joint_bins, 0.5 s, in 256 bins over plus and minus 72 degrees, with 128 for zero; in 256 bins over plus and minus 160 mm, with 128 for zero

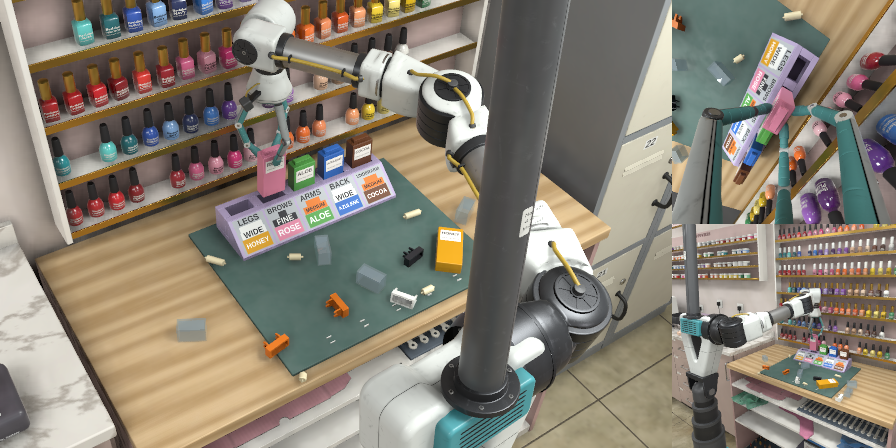R joints 108 22 -101 56 102 -90 37, 769 -207 175, 2 1 -100, 100 -6 2, 27, tips 0 -26 199, 14 9 198, -14 8 198. Torso joints 290. Base. Camera -329 477 1192, 58 -45 -68, -59 -81 4

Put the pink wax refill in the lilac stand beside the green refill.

125 129 128 130 126 131 130 16 128 128 128 128 128 128 128 128 128 128 128 128 128
